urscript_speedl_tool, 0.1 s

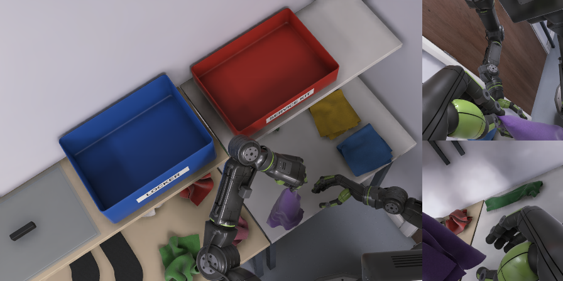R 163 1794 516, -87 38 -32, -35 -1 94, 34, tips 15 22 125, 21 71 126, 4 72 125, -12 72 122, -28 75 109. L 72 1559 480, 13 99 -3, -96 13 23, 0, tips 11 -42 124, 21 -47 124, 2 -50 127, -12 -47 122, -28 -49 109. Base. Camera 1932, -9 92 37, 100 10 0

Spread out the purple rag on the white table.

speedl(in_tool([0.000, 0.000, 0.000, 0.00, 0.00, 0.00]), a=5) # right
rq_move(165) # right
set_thumb([0.000, 0.000, 0.000]) # right
set_index([0.000, 0.000, 0.000]) # right
set_middle([0.000, 0.000, 0.000]) # right
set_ring([0.000, 0.000, 0.000]) # right
set_little([0.000, 0.000, 0.000]) # right
speedl(in_tool([0.003, 0.002, 0.000, 0.00, 0.00, 0.00]), a=5) # left
rq_move(255) # left
set_thumb([0.000, 0.000, 0.000]) # left
set_index([0.000, 0.000, 0.000]) # left
set_middle([0.000, 0.000, 0.000]) # left
set_ring([0.000, 0.000, 0.000]) # left
set_little([0.000, 0.000, 0.000]) # left
set_base([0.000, 0.000, 0.00])
